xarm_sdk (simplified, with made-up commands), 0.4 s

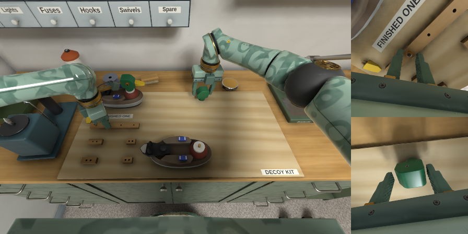R 599 -115 53, -2 5 -100, 13 -99 -5, 63. L 446 264 42, 0 1 -100, -86 -51 0, 25. Base. Head 0 54. Camera 130 0 511, 59 0 -81, 0 -100 0
right.set_servo_cartesian([599.3, -115.3, 53.4, -176.9, 0.8, 7.4])
right.set_gripper_position(489)
left.set_servo_cartesian([446.2, 263.9, 41.8, -179.8, 0.4, -59.3])
left.set_gripper_position(196)
base.move(0.0, 0.0, 0.0)
head.move(0.0, 53.9)

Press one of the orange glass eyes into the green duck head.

right.set_servo_cartesian([599.1, -115.6, 44.1, -177.0, 0.4, 7.6])
right.set_gripper_position(288)
left.set_servo_cartesian([446.8, 263.6, 33.5, -179.8, 0.3, -59.2])
left.set_gripper_position(3)
base.move(-0.1, -0.2, 0.0)
head.move(0.1, 54.0)
